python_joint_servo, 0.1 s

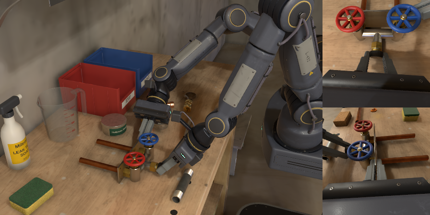R joints -32 79 8 57 52 32 80, 507 351 45, 1 87 -50, 100 -1 0, 4. L joints 20 18 -26 128 125 21 -173, 408 429 25, 64 11 -76, -1 -99 -15, 31. Torso joints 521. Camera 126 1206 706, 30 -81 -51, -94 -35 0
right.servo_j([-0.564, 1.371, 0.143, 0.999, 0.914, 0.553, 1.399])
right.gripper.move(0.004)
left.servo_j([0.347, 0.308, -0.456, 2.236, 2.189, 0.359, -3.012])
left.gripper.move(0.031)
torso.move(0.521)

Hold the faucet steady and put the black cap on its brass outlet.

right.servo_j([-0.567, 1.372, 0.142, 0.997, 0.913, 0.554, 1.399])
right.gripper.move(0.000)
left.servo_j([0.025, 0.389, -0.811, 2.259, 2.223, 0.466, -2.995])
left.gripper.move(0.000)
